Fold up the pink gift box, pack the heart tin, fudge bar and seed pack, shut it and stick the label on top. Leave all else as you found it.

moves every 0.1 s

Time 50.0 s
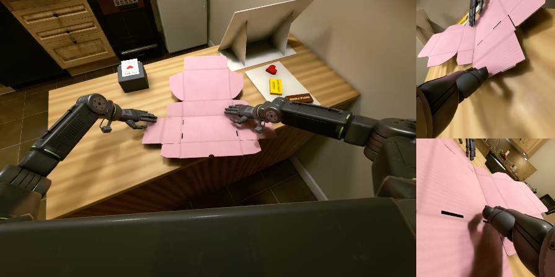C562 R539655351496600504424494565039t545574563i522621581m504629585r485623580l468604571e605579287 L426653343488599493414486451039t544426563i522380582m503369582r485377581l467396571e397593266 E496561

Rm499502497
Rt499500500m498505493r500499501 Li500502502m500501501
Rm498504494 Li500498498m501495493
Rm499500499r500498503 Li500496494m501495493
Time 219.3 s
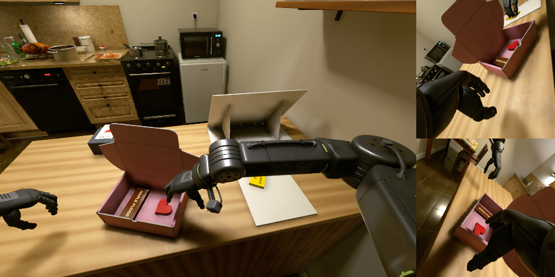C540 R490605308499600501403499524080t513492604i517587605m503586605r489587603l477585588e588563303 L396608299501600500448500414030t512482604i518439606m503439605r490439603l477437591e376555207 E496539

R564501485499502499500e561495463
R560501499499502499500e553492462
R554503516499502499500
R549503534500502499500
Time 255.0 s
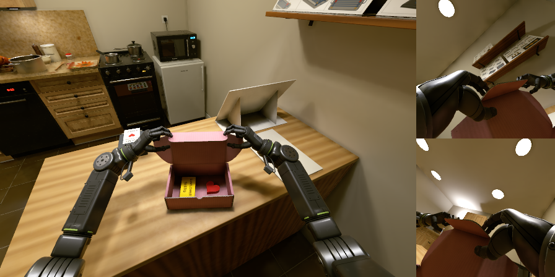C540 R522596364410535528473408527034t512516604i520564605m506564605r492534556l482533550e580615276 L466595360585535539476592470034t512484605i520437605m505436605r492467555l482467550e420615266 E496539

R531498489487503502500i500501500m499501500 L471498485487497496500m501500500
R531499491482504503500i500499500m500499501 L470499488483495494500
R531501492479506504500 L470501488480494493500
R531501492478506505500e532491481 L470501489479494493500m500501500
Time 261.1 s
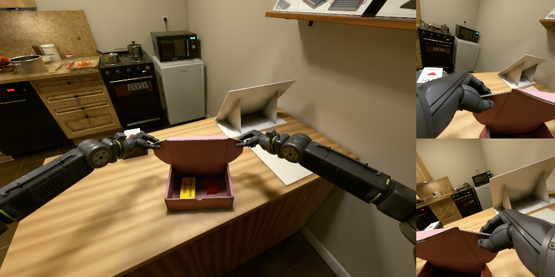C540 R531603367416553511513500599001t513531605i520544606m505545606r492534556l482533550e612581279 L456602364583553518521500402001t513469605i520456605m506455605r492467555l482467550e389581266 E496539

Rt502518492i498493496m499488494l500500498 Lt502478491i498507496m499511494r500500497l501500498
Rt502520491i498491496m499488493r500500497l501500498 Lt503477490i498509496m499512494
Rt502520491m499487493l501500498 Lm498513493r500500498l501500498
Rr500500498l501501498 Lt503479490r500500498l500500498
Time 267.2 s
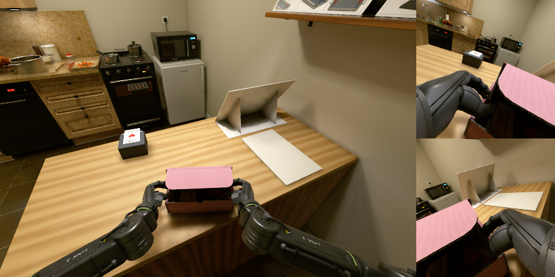C539 R520624333438553558568500573016t513524605i519552604m505555606r491534554l482533550e600612261 L469623331557553563574500432017t513476605i519446605m506445606r492466555l482467549e399609248 E496539

Ri500497500
Ri500498500
R500499498i500499501 L501500498
R500499491i500500501e499505492 L501500491i500502500
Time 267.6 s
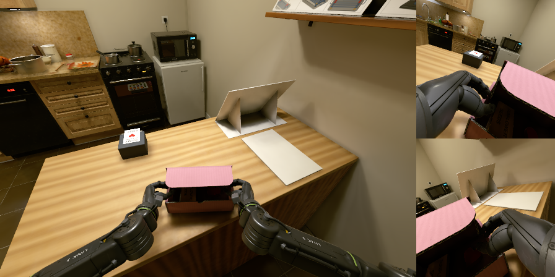C539 R520623333438553558568500573016t513524605i520552605m505555606r491534555l482533550e600612261 L469623331557553562574500432017t513476605i519448604m506445606r492466555l482467549e399609248 E496539

R501500484e498510483 L501500484i500501500
R501500478i500501500e497513476 L501499478
R504499478i500502500e499510474 L498499478i501498501
R518499484i500503500 L483499483i501497501
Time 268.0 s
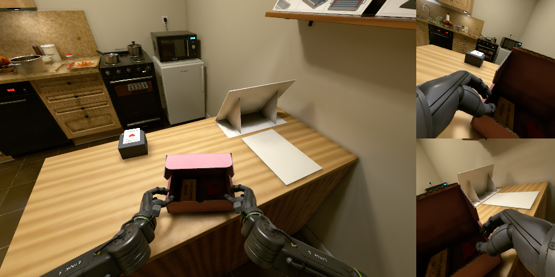C539 R521623327437553557568500574016t513524605i520553605m505555606r491534555l482533550e599615254 L469623324557553562574500432017t513476605i520448605m506445606r492466555l482467549e397609244 E496539

R535500492 L465500490e470471481
R548501498 L453500494e462459479
R549500500 L452500496e464455480
R535499500 L466499497
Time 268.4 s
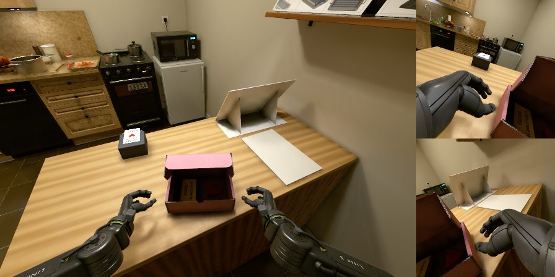C539 R537624326437553557568500574017t513524605i520555605m505555606r491534555l482533550e612605248 L454623322558553562573500432017t513476605i520446605m506445606r492466555l482467549e386597237 E496539

L483499498
hold
hold
hold
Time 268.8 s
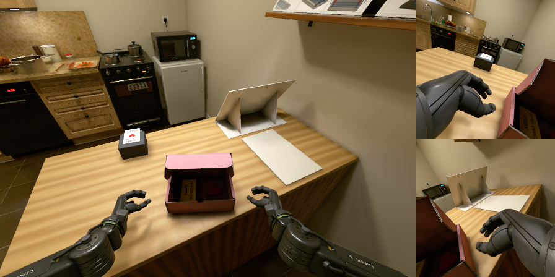C539 R539623326437553558568500574017t513524605i520555605m505555606r491534555l482533550e616601246 L451623322558553562574500432017t513476605i520446605m506445606r492466555l482467549e383593235 E496539

hold
hold
R498493502501494495500t500494500i500505500m500505500 L498498502502506504500t500505500i500495500m500495500
R496486505501488490500t500489500i500511500m500511500 L496496506504513509500t500510500i500489500m500490500
R495480507502484487500t500484500i500516500m500516500 L495495509506518512500t500515500i500485500m500485500
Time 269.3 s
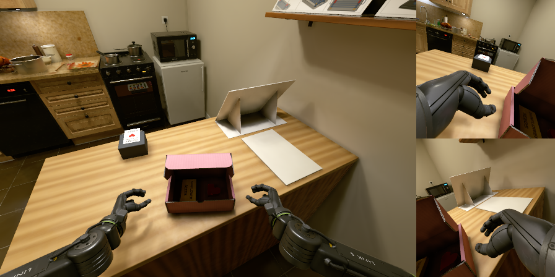C539 R538622327437555554563496577027t513519605i520559605m505559606r491534555l482533550e617599248 L451623323559554560569504428026t513480605i520441605m506441606r492466555l482467549e382591236 E496539

R494479508502483486500t500487500m500513500 L494495510507519512500t500517500i500483500m500483500
R494479508502482487500i500507500 L494495509507519512500t500518500i500482500m500483500
R494479508502482486500 L494495509507519512500t500518499i500482500m500482500
R495478507502482486500 L495495509506518512500t500515498m500486499
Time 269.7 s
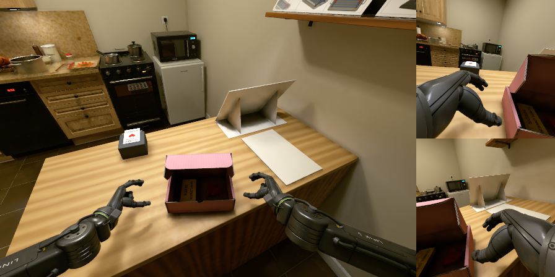C539 R536615329437565542544485589052t513507605i520571605m505572606r491534555l482533550e620591254 L449621326563559550549520415071t513502605i520418606m506419606r492466555l482467549e379584235 E496539

R494478507502483486500 L495494509506518512500i500493499
R494479507501483487500 L495494509506518512500
R493479508501483487500 L495494509507519512500
R493479508502482487500 L495495510507519512500
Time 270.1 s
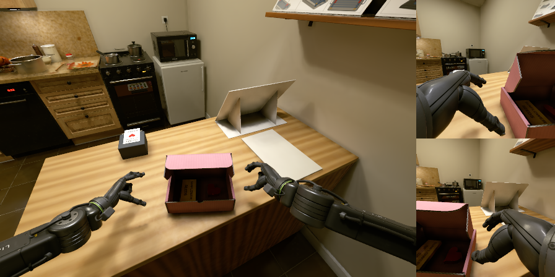C539 R534608332441575530521478595053t513506605i520572605m505572606r491534555l482533550e621585260 L448620330564565540525532409080t513511603i520411604m506411605r492466555l482467549e377579237 E496539

R493479507502482486500 L495495509507519512500
R493479507502482486500 L496494509506519512500
R494479507502483486500 L496494509506519512500
R493478507502483487500 L496494510507518512500
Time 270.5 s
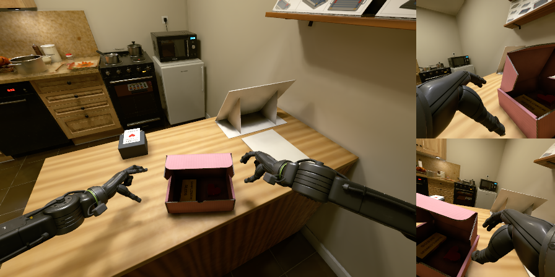C539 R532601334450584520496475597053t513506605i520572605m505572606r491534555l482533550e621579266 L446618333562572531497541409080t513511603i520411604m506411605r492466555l482467549e377574241 E496539

R493479507502483487500 L495494510507518512500
R493479507502482487500 L495495509507518513500
R493479507502482486500 L495494509506518513500
R493479507502482486500 L495495509506519513500
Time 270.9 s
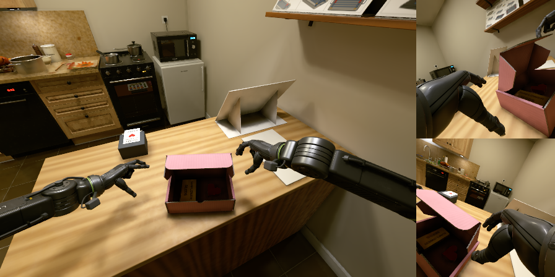C540 R530594337461591512472475593053t513506605i520572605m505572606r491534555l482533550e618575273 L444617336557579524471546416080t513511603i520411604m506411605r492466555l482467549e377566248 E496539

R492479507502483486500 L496494509506519513500
R492479507502483486500 L496495509506519513500
R492479506502483487500 L497494509506519512500
R493479506502483487500e485485523 L496495508506518512500
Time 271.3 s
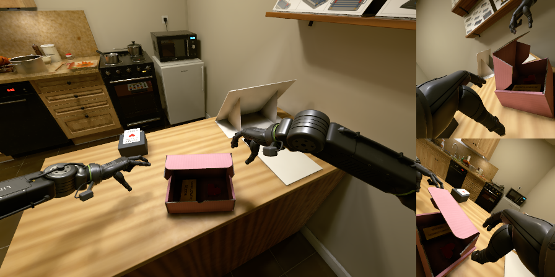C540 R527587340475596507449480584053t513506605i520572605m505572606r491534555l482533550e614571281 L443615340549585517446546429080t513511603i520411604m506411605r492466555l482467549e378561255 E496539

R493480506502483487500 L497495508506518512500
R492480506502482486500 L497494509506518513500
R492480506502483487500e482481522 L497494509507519513500
R495486504501488491500 L497494509507519513500
